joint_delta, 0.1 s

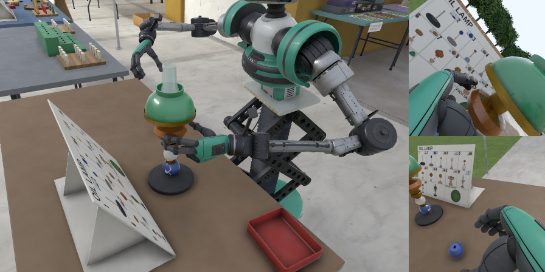R joints 47 71 -33 112 112 -55 16, 475 -169 204, -28 64 -72, 92 40 0, 72, tips 15 3 124, 21 90 125, 4 90 125, -12 91 122, -27 92 108. L joints -22 50 13 125 114 -1 25, 499 257 185, 54 -84 0, -84 -54 0, 96, tips 15 11 123, 24 -105 124, 6 -106 125, -10 -41 66, -21 -39 60. Torso joints 202. Base. Camera 711 898 618, -34 -76 -55, -92 38 5

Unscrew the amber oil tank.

R501499499499499499500501t500500500i500500500m500499500r500500500l500500500 L623415521390546219426499t500500500i500500500l499500500 B500500500
